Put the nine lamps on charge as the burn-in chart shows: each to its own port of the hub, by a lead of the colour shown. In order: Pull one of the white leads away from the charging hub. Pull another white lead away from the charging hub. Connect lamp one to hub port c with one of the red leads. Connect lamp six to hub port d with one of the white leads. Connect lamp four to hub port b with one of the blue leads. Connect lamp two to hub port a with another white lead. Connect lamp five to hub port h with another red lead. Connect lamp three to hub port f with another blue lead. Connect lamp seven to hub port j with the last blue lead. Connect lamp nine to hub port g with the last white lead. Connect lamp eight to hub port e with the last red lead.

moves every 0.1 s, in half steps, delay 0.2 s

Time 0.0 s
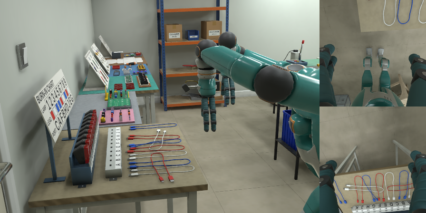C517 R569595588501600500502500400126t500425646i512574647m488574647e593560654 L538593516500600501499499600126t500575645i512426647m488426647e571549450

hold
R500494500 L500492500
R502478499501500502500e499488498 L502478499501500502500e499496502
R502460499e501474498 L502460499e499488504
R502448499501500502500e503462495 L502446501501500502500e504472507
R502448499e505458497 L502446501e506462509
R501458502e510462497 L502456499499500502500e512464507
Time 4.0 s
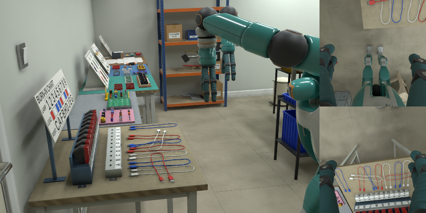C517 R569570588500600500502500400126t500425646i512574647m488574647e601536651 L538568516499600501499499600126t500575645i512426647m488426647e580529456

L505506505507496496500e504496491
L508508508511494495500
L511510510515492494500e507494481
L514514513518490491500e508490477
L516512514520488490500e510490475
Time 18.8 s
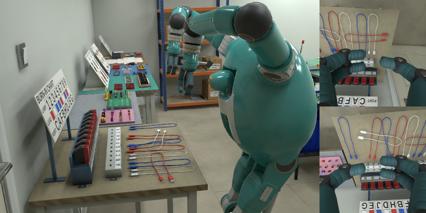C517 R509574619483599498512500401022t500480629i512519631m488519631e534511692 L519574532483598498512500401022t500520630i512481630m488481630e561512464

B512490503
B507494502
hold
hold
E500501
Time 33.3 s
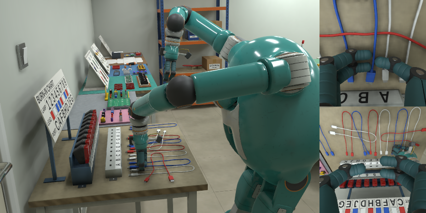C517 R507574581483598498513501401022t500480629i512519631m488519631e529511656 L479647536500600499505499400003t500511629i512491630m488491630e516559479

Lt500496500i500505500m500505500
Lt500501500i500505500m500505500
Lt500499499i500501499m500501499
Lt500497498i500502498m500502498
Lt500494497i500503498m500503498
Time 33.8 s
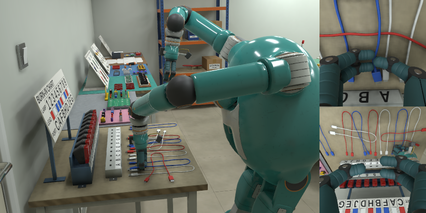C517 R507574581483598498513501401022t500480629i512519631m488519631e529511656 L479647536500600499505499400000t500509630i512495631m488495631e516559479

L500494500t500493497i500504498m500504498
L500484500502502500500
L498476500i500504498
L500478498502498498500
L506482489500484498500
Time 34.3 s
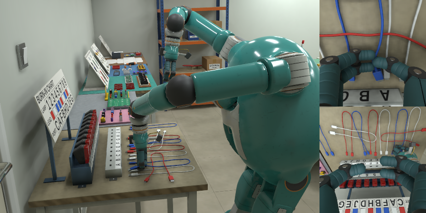C517 R507574581483598498513501401022t500480629i512519631m488519631e529511656 L479646537500600500504500400000t500508629i512496630m488496630e516558478

L511488477500468500500
L519490464500452500500
L526494455500436500500e510480453
L532498456500430500500e510480455
L535498462500430500500
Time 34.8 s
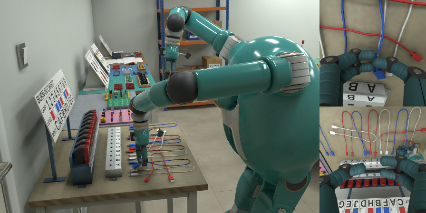C517 R507574581483598498513500401022t500480629i512519631m488519631e529511656 L481641532500600501527501404000t500508629i512496630m488496630e516555472

L537500466498430498500
L536500470500430498500
L538506475500432500500
L535512478500438500500e511496477
L522516485500458498500
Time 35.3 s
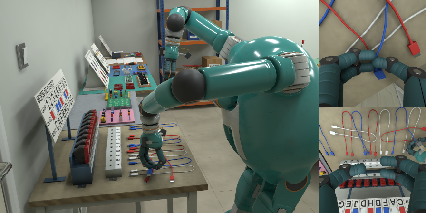C517 R507574581483598498513500401022t500480629i512519631m488519631e529511656 L491641522500600501581501441000t500508629i512496630m488496630e520551460

L511514493500478498500
L506518499
L500514500
hold
L500502500
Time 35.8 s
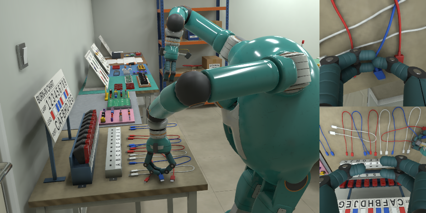C517 R507574581483598498513501401022t500480629i512519631m488519631e529511656 L496645518500600501596500471000t500508629i512496630m488496630e522552456

hold
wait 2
L500500500500498502500t500497497i500503498m500503498
Lt500502498i500497499m500497499
L500500500498500500500t500507500i500490500m500491500
L500498500t500509501i500488501m500489501
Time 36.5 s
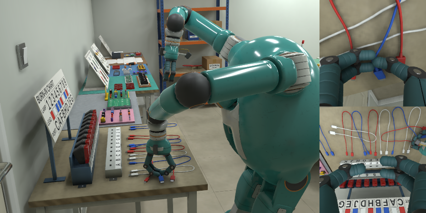C517 R507574581483598498513501401022t500480629i512519631m488519631e529511656 L496646518500600501596501471000t500508629i512496630m488496630e522553456

L500492500t500508501i500490501m500490501
L500484502t500504500m500495500
L497472508500504500500t500501500i500498500m500498500
L494464513500508500500
L489464523500516500500
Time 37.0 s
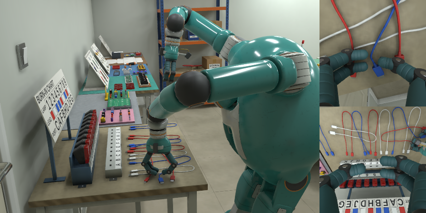C517 R507574581483598498513501401022t500480629i512519631m488519631e529511656 L496644518500600500596500471016t500517629i512484631m488484631e521552456

L483470536500526500500
L477480551500540500500
L471490565500554500500
L465494580500568500500e478506580
L462494588500576500500
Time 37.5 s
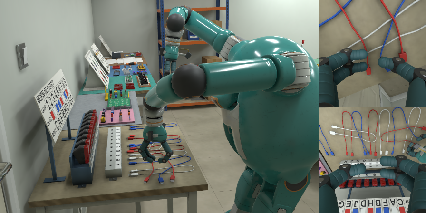C517 R507574581483598498513501401022t500480629i512519631m488519631e529511656 L492635527500600500588500452016t500517629i512484631m488484631e519548463

L460494590500578500500
L463496584500574502500
L469498571502564502500
L475498555502550500500
L486500530500528500500
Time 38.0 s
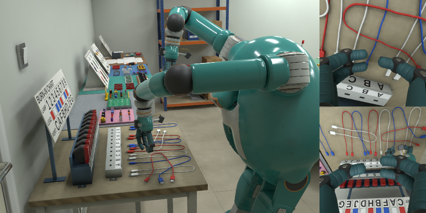C517 R507574581483598498513501401022t500480629i512519631m488519631e529511656 L483634548500600500543500410016t500517629i512484631m488484631e515553486

L497500510500510502500
hold
hold
L492522497
L484546496e502524514
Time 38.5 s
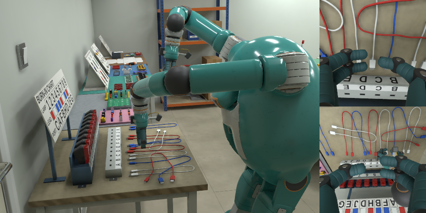C517 R507574581483598498513501401022t500480629i512519631m488519631e529511656 L479634557500600500513500401016t500517629i512484631m488484631e515555495

L484552498
L486544498
L494534499
L498524498
L500514500
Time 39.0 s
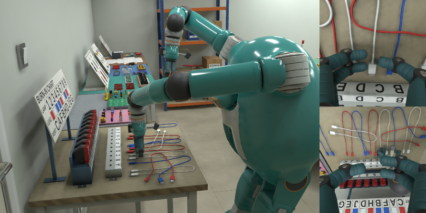C517 R507574581483598498513501401022t500480629i512519631m488519631e529511656 L476644557500600500513500401016t500517629i512484631m488484631e516561498

L500510500
hold
L500506498
hold
hold
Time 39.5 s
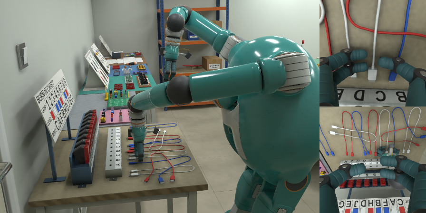C517 R507574581483598498513501401022t500480629i512519631m488519631e529511656 L476647557499600501514501401016t500517629i512484631m488485630e516563499

Lm500498502
hold
hold
Li500501500
Lt500496500i500504500m500503501
